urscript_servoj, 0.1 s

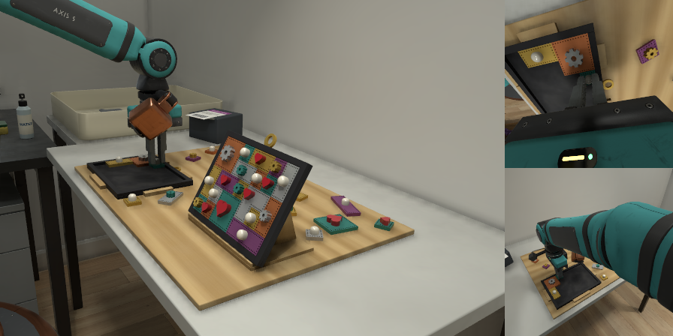R joints 13 -8 123 0 64 88, 533 -110 37, 0 0 -100, 98 -20 0, 13. Camera -31 -959 354, 68 66 -32, 70 -71 3
servoj([0.2287, -0.1311, 2.1441, -0.0012, 1.1254, 1.5410])
rq_move(226)

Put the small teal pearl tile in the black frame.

servoj([0.2280, -0.1309, 2.1441, -0.0011, 1.1263, 1.5417])
rq_move(191)
